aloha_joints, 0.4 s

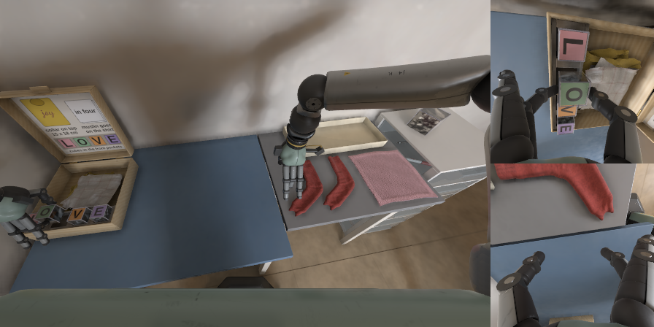R joints 106 31 -116 106 -67 11 -22, 500 -136 948, -3 6 -100, -99 -11 3, 90, tips 0 -54 145, 23 99 132, 0 53 146, -23 103 129. L joints 93 103 -98 103 -75 -3 -82, 357 618 934, 17 3 -98, 97 15 18, 42, tips 0 32 145, 23 -90 139, 0 -28 146, -23 -87 141. Torso joints 761. Base. Head 0 52. Camera 129 2 1480, 61 0 -79, 0 -100 0
[1.616, 1.805, -1.712, 1.801, -1.301, -0.059, -1.433, 0.33, 0.000, 0.032, 0.145, 0.023, -0.090, 0.139, 0.000, -0.028, 0.146, -0.023, -0.087, 0.141, 1.857, 0.543, -2.025, 1.853, -1.163, 0.200, -0.390, 0.71, 0.000, -0.054, 0.145, 0.023, 0.099, 0.132, 0.000, 0.053, 0.146, -0.023, 0.103, 0.129, 0.761, 0.000, 0.000, 0.000, 0.000, 0.909]

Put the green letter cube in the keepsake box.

[1.615, 1.808, -1.756, 1.801, -1.255, -0.069, -1.440, 0.22, 0.000, 0.026, 0.144, 0.023, -0.090, 0.139, 0.000, -0.021, 0.145, -0.023, -0.092, 0.137, 1.857, 0.543, -2.026, 1.853, -1.163, 0.199, -0.390, 0.71, 0.000, -0.054, 0.145, 0.023, 0.103, 0.128, 0.000, 0.053, 0.146, -0.023, 0.103, 0.129, 0.761, 0.000, 0.000, 0.000, 0.000, 0.910]
